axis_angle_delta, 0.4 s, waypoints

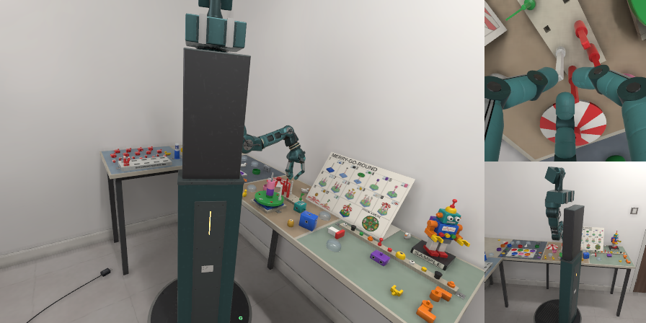R 178 -477 926, 0 0 -100, 60 80 0, 17, tips 0 -17 153, 14 8 153, -15 8 153. Base. Camera -943 82 1391, 92 -22 -32, -20 -98 9

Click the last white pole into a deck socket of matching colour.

position: 0.7 -0.7 -0.6; rotation: 0.02 0.00 1.00 0.5; gripper: 1.7; thumb: 0.0 0.0 0.0; index: 0.0 0.0 0.0; middle: 0.0 0.0 0.0
base: 0.0 0.0 0.0
